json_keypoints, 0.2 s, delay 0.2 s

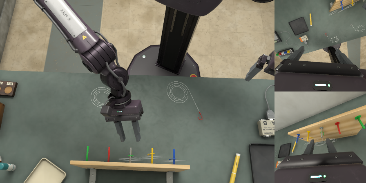R 586 52 233, 56 50 -67, 37 -87 -34, 41. L 359 336 468, 0 0 -100, 0 -100 0, 110. Camera 700 132 1028, -31 -15 -94, -43 90 0
{"right": {"points": [519.1, -7.3, 313.1, 574.4, 78.8, 243.3, 597.2, 25.6, 222.7]}, "left": {"points": [359.3, 335.7, 588.0, 359.1, 270.6, 468.1, 359.1, 400.6, 467.9]}}

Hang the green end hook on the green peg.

{"right": {"points": [542.5, -5.5, 303.1, 596.7, 83.1, 235.6, 619.1, 30.6, 212.7]}, "left": {"points": [359.9, 336.3, 587.5, 359.8, 271.3, 467.6, 359.8, 401.3, 467.5]}}
